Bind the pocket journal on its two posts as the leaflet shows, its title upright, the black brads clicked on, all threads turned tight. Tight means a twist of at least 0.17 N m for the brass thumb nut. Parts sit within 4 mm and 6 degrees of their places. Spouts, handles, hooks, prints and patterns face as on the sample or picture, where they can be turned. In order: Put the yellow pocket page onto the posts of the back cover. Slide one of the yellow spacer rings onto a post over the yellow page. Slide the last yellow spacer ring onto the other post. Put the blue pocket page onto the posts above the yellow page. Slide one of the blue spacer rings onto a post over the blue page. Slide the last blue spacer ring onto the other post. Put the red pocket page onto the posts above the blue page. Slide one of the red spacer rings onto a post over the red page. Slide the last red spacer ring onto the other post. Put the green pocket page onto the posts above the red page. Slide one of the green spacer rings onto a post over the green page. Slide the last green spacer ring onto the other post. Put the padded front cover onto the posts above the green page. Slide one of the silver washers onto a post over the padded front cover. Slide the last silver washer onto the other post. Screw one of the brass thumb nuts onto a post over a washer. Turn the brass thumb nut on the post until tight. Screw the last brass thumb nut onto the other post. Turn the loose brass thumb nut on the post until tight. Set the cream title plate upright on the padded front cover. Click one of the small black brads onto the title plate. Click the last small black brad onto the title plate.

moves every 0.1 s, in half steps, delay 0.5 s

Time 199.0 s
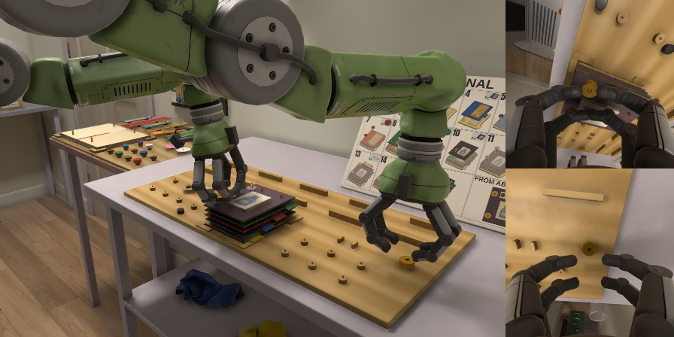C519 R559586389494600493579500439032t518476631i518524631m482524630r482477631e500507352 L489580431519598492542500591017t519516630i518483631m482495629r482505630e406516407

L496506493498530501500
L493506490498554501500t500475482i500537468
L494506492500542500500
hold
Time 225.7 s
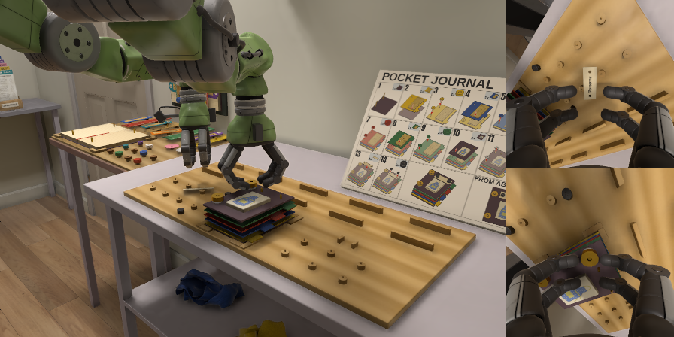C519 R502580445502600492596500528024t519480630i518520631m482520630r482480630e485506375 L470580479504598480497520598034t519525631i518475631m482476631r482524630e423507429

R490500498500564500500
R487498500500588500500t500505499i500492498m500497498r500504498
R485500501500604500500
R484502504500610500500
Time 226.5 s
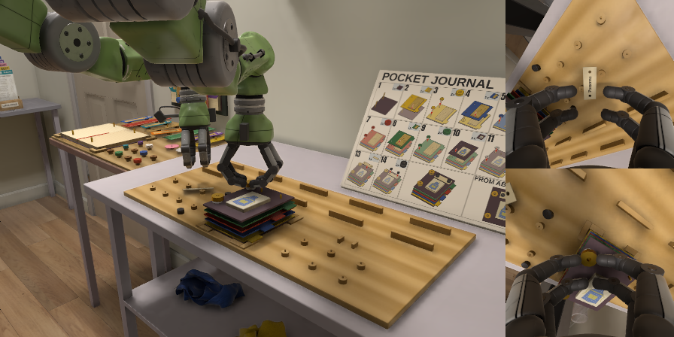C519 R499579445497600492595500470018t519482631i518517631m482511628r482491629e485507375 L470580479504598480497520598034t519525631i518475631m482476631r482524630e423507429

R499502514500612500500
R503502514500612500500
R508502514500612500500
R511502512500612500500
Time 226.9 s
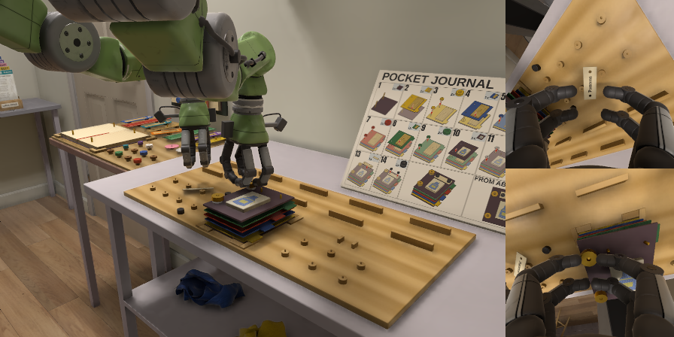C519 R497579447492600496544500410018t519482631i518517631m482509628r482492628e485511374 L470580479504598480497520598034t519525631i518475631m482476631r482524630e423507429

R512502510502612499500
R515502508502612499500
R518502504500612500500
R518502499500612500500
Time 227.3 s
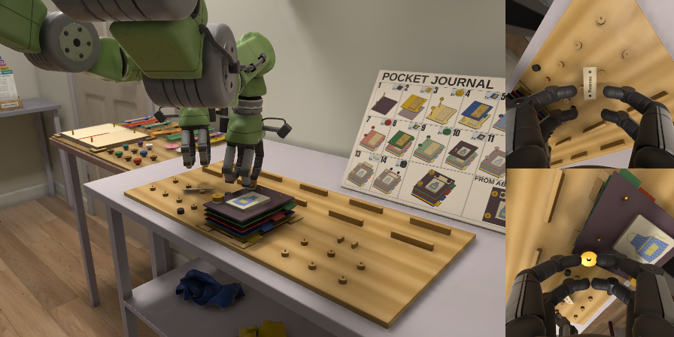C519 R496579451492600503464500407018t519482631i518517631m482509628r482492628e485513374 L470580479504598480497520598034t519525631i518475631m482476631r482524630e423507429

R519502497502612499500
R517500493502612499500
R518500491500612500500
R516502487500612500500
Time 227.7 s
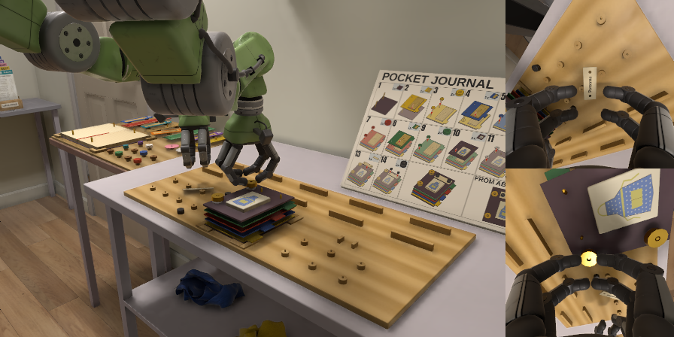C519 R499580454497600508407500462018t519482631i518517631m482509628r482492628e485515373 L470580479504598480497520598034t519525631i518475631m482476631r482524630e423507429

R514502484499612498500
R508502482499612498500
R506502481500612500500
R502502478502612499500
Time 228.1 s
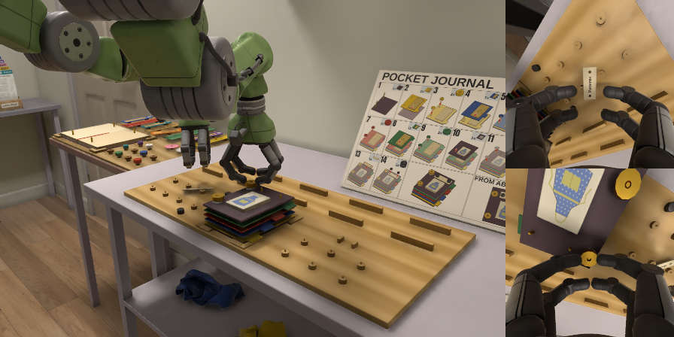C519 R502580453504600508409500542018t519482631i518517631m482509628r482492628e485517373 L469580479504598480497520598034t519525631i518475631m482476631r482524630e423507429

R499500478499612498500
R496502480500612500500
R494502480500604500500
R495502487500566500500
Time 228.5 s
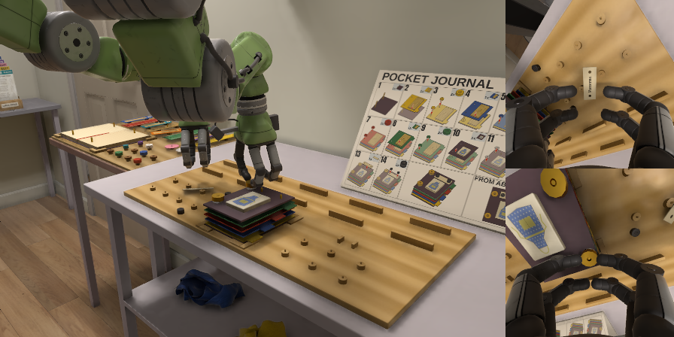C519 R505580451508600502469500595018t519483631i518517631m482509628r482492628e485517374 L469580479504598480497520598034t519525631i518475631m482476631r482524630e423507429

R498502492499526498500
hold
hold
R503502496498490501500t500503499i500494498
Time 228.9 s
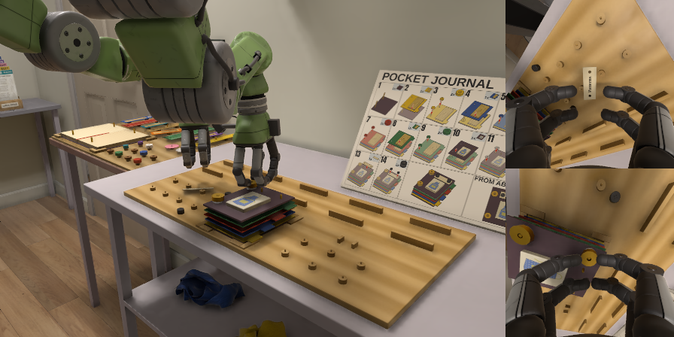C519 R505580447507600496548500588018t519483631i518517631m482509628r482492628e485518374 L470580479504598480497520598034t519525631i518475631m482476631r482524630e423507429

R503502496498480501500t500501499i500498499
R504502500500460500500t500499500i500501500m500501500r500499500
R506502503500438500500t500498500m500502500r500498500
R506500508500414500500t500498500i500502500m500503500r500497500
